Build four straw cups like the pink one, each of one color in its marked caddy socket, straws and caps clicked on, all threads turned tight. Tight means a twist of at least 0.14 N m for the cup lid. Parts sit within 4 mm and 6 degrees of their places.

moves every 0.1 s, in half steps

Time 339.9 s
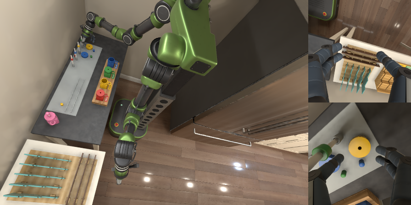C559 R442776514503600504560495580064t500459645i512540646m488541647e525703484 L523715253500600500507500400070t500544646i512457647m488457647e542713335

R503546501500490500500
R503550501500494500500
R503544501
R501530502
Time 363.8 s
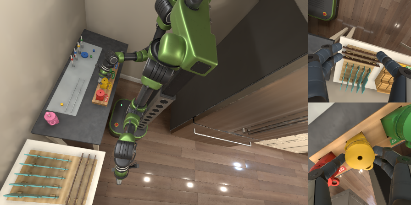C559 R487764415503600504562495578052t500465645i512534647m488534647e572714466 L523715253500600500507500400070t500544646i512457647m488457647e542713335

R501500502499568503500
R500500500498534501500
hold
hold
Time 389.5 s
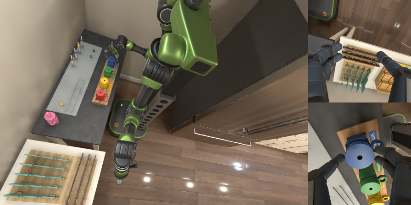C559 R495763472505600498594495467061t500460645i512538647m488538647e595709459 L523715253500600500507500400070t500544646i512457647m488457647e542713335

R503500501500502500500t500505500i500495500m500495500
Rt500505500i500495500m500495500
R503500501500504500500t500505500i500495500m500495500
Rt500499500i500495500m500500499
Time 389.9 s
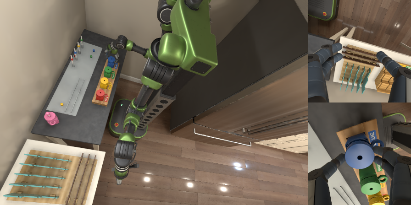C559 R495763472505600498594495466053t500464646i512534647m488535647e595709459 L523715253500600500507500400070t500544646i512457647m488457647e542713335

R501500502500508500500t500503499i500498499m500497499
R501500502500532500500t500507499i500496499m500495499
R501500502500562500500t500511498i500495499m500493499
R501500502500588500500
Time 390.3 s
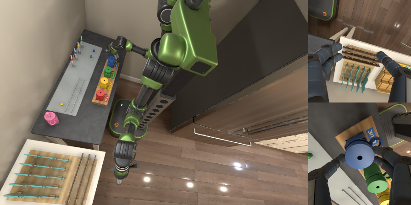C559 R495763472505600497583495445052t500465645i512533646m488534646e594709461 L523715253500600500507500400070t500544646i512457647m488457647e542713335

R501502502500600500500i500494499m500493499
R501502502500606500500i500493499
R501502502500608500500
R503500501500610500500
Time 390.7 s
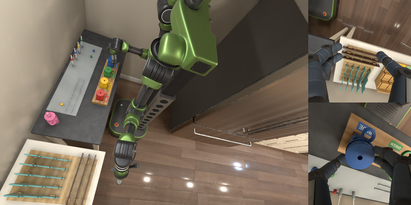C559 R495763472502600495533494406052t500465645i512533646m488534646e587711463 L523715253500600500507500400070t500544646i512457647m488457647e542713335

R503500501500610500500
R503500501500610500500
R503502501499602498500
R501500502499570498500
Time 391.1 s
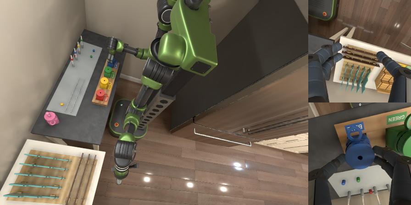C559 R495763472498600495469494405052t500465645i512533646m488534646e578713463 L523715253500600500507500400070t500544646i512457647m488457647e542713335

R501500502501536497500
hold
R503500501500502500500
R503500501
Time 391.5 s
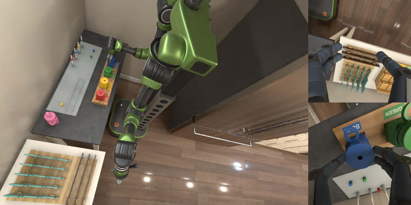C559 R495763472498600495461495408052t500465645i512533646m488534646e575714463 L523715253500600500507500400070t500544646i512457647m488457647e542713335

Rt500507499i500495499m500494499
Rt500502500i500498500m500498500
R501500502500498500500t500499500i500501500m500501500
R503500501500496500500t500498500i500502500m500502500
R503500501500490500500t500497500i500503500m500503500
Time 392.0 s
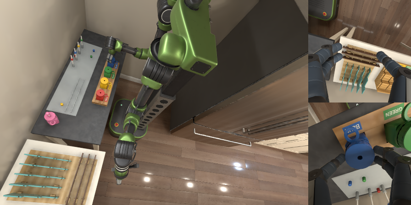C559 R495763472498600495462495408055t500463645i512535646m488536646e576714463 L523715253500600500507500400070t500544646i512457647m488457647e542713335

R503500501500458500500t500497500i500503500m500503500
R501500502500422500500t500498500
R501500502500390500500i500502500
R501498502501376502500
